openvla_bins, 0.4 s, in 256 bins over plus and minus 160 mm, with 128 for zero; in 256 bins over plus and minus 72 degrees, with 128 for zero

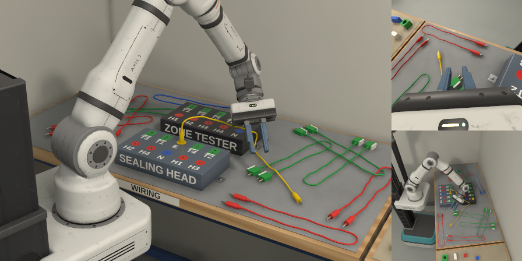R 159 44 1557, 14 94 -32, -99 13 -3, 23. Base. Camera 805, 2 -90 -43

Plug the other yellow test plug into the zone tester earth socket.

174 166 116 108 109 129 54 128 128 128
